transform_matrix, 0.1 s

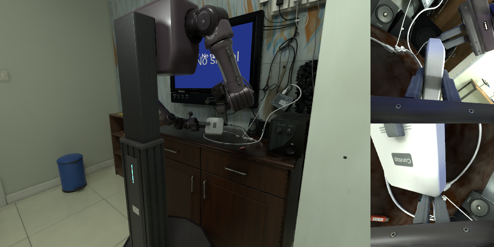R 463 -93 909, 37 -6 -93, 89 31 34, 7. L 414 2 876, 34 -94 2, -73 -25 64, 27. Base. Camera -547 -613 1145, 74 63 -22, 64 -77 -2
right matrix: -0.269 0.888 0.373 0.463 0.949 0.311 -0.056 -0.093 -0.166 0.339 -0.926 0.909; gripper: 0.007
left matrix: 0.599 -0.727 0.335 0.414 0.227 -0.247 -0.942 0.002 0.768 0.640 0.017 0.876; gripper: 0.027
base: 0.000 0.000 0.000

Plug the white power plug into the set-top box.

right matrix: -0.297 0.882 0.366 0.456 0.946 0.325 -0.015 -0.080 -0.132 0.342 -0.930 0.910; gripper: 0.000
left matrix: 0.608 -0.721 0.333 0.420 0.220 -0.250 -0.943 -0.012 0.763 0.646 0.007 0.880; gripper: 0.000
